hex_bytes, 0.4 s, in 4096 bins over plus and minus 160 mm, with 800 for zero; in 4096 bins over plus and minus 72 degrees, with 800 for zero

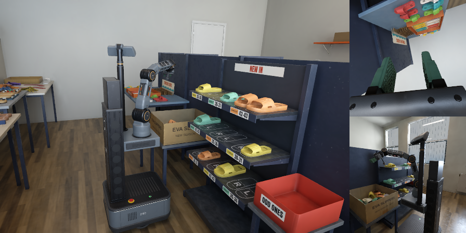R -67 215 2221, -17 58 80, -98 -4 -18, 46. Base. Camera 1375, 1 27 96, 100 -3 0

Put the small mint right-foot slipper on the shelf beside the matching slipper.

BC4742B4883C92B7B51D6800800800
